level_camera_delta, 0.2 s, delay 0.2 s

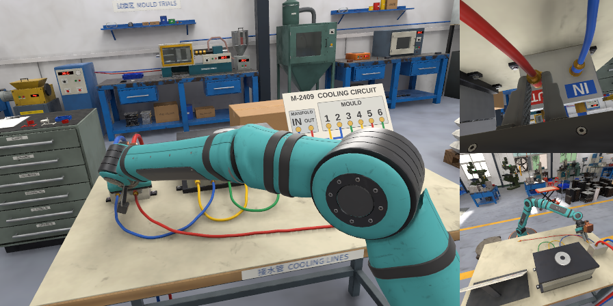R -317 421 834, -18 67 72, -97 0 -24, 14. Camera 1344, -2 36 93, 100 7 0

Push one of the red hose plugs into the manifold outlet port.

R492519521501507500486
